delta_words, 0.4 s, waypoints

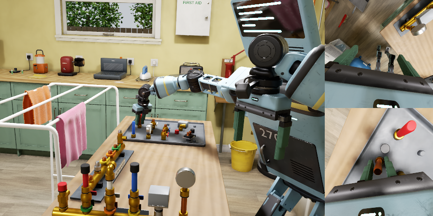R -120 517 1657, -17 97 19, 76 0 65, 30. L 224 233 611, 0 100 0, -50 0 87, 110. Base. Camera 556, 1 25 97, 100 -4 0

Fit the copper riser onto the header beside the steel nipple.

R down 1 tipaway 0 close 24 L right 0 B500500500
